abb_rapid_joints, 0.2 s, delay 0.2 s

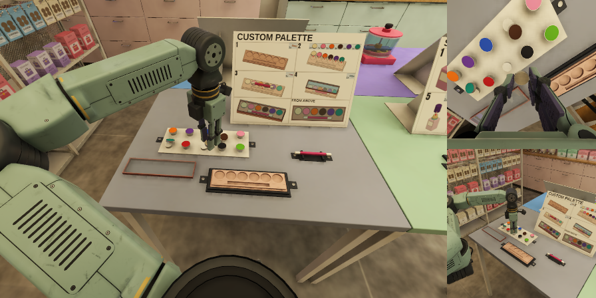R joints -71 109 77 113 68 94 -8, 647 78 74, 0 0 -100, -61 -79 0, 26. Torso joints 563. Camera 236 6 473, 68 5 -73, 7 -100 0
MoveAbsJ [-70.9,108.8,77.5,113.2,68.1,93.5,-7.5], vmax, fine, tool0;
g_MoveTo 26.5;
Set_torso [563.0];

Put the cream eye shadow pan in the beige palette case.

MoveAbsJ [-72.6,107.1,73.7,119.0,67.2,95.5,4.6], vmax, fine, tool0;
g_MoveTo 23.9;
